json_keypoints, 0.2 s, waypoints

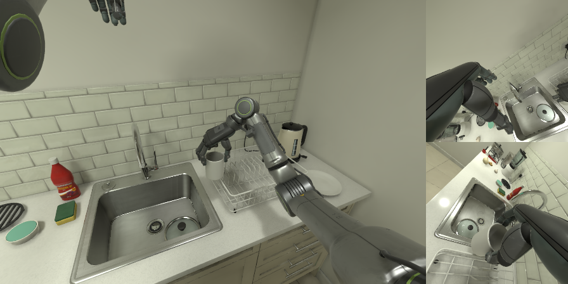R 714 -274 416, 14 -3 -99, 24 97 0, 70, tips 18 12 148, 28 99 149, 7 100 149, -12 51 67, -26 50 60. L 710 -23 894, 0 0 -100, -100 0 0, 114, tips 18 13 147, 25 -124 148, 5 -124 149, -15 -125 145, -33 -123 122. Camera 143 -36 842, 81 -33 -49, -37 -93 0
{"right": {"points": [697.4, -270.2, 534.6, 703.4, -317.9, 415.8, 724.6, -230.7, 415.7], "thumb": [18.4, 12.2, 148.3], "index": [28.4, 99.2, 149.2], "middle": [6.7, 100.2, 149.1], "ring": [-12.3, 50.7, 67.0], "little": [-26.2, 49.6, 60.5]}, "left": {"points": [710.4, -23.7, 1013.9, 643.1, -23.4, 894.1, 777.3, -23.5, 893.8], "thumb": [17.9, 12.6, 147.0], "index": [25.1, -124.1, 148.4], "middle": [4.8, -124.5, 149.1], "ring": [-14.9, -125.1, 144.7], "little": [-33.3, -123.0, 122.4]}}

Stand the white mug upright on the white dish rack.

{"right": {"points": [682.6, -336.1, 543.1, 687.0, -376.9, 424.3, 710.3, -305.9, 424.3], "thumb": [20.5, 48.6, 141.2], "index": [27.2, 79.7, 147.1], "middle": [6.7, 81.4, 144.7], "ring": [-12.5, 51.0, 66.9], "little": [-25.4, 48.7, 61.1]}, "left": {"points": [710.2, -23.8, 1013.9, 642.8, -23.4, 894.1, 777.0, -23.6, 893.8]}}
